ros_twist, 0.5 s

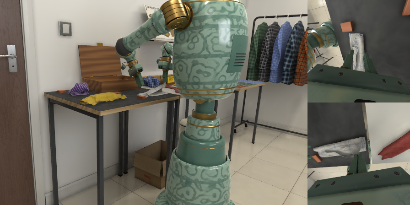R 397 -152 888, -10 16 -98, 0 -99 -16, 2. L 437 36 870, -44 -11 -89, 87 -30 -39, 30. Base. Camera -597 1108 1094, 64 -74 -22, -75 -66 4

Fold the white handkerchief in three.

right_twist: {linear: {x: 0.015, y: -0.006, z: 0.013}, angular: {x: 0.03, y: 0.07, z: 0.00}}
right_gripper: {position: 0.003}
left_twist: {linear: {x: 0.007, y: -0.003, z: 0.008}, angular: {x: 0.22, y: 0.02, z: 0.43}}
left_gripper: {position: 0.030}
cmd_vel: {linear: {x: 0.000, y: 0.000}, angular: {z: 0.000}}
